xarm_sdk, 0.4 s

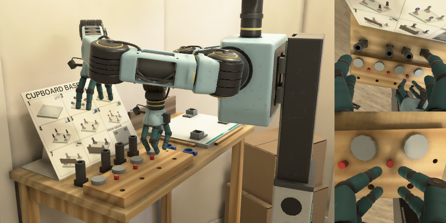R 336 45 49, -1 -1 -100, -20 -98 1, 23, tips 19 -20 131, 19 20 131, -19 20 131, -19 -20 131. L 513 124 207, 0 0 -100, 0 -100 0, 112, tips 19 66 131, 19 -66 131, -19 -66 131, -19 66 131. Base. Camera -163 1160 512, 37 -89 -27, -92 -38 0
right.set_servo_cartesian([335.5, 45.5, 49.3, 179.4, 0.2, -11.5])
right.set_gripper_position(176)
right.move_thumb(18.8, -19.7, 130.8)
right.move_index(18.6, 19.7, 131.1)
right.move_middle(-18.6, 19.9, 131.0)
right.move_ring(-18.6, -19.9, 130.9)
left.set_servo_cartesian([513.4, 124.3, 207.2, 180.0, 0.1, 0.0])
left.set_gripper_position(850)
left.move_thumb(18.6, 66.1, 131.0)
left.move_index(18.6, -66.1, 131.0)
left.move_middle(-18.6, -66.1, 131.0)
left.move_ring(-18.6, 66.1, 131.0)
base.move(0.0, 0.0, 0.0)

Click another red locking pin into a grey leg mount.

right.set_servo_cartesian([336.5, 45.9, 40.2, 179.7, -0.1, -10.9])
right.move_thumb(18.8, -19.6, 130.8)
right.move_index(18.6, 19.6, 131.2)
right.move_middle(-18.6, 19.3, 131.4)
right.move_ring(-18.6, -19.2, 131.2)
left.set_servo_cartesian([513.4, 123.9, 207.4, 180.0, 0.1, 0.0])
base.move(-0.1, 0.1, 0.0)
